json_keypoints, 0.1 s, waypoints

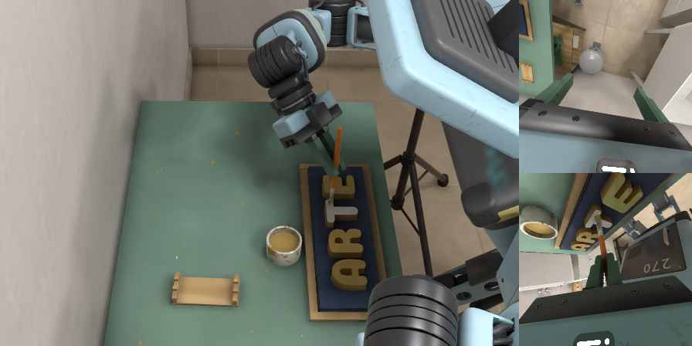R 359 -84 129, -50 52 -69, -72 -70 0, 9. L 395 478 330, 0 0 -100, 0 100 0, 110. Base. Camera 525 749 1016, -3 -68 -73, -100 2 2
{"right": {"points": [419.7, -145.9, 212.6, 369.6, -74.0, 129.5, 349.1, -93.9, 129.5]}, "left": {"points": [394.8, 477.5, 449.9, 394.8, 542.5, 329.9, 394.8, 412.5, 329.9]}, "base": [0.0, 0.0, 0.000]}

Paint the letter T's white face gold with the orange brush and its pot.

{"right": {"points": [419.6, -146.6, 211.3, 365.3, -78.3, 128.3, 351.0, -92.3, 128.6]}, "left": {"points": [394.8, 477.5, 449.9, 394.8, 542.5, 329.9, 394.9, 412.5, 329.9]}, "base": [-0.2, 0.2, 0.000]}
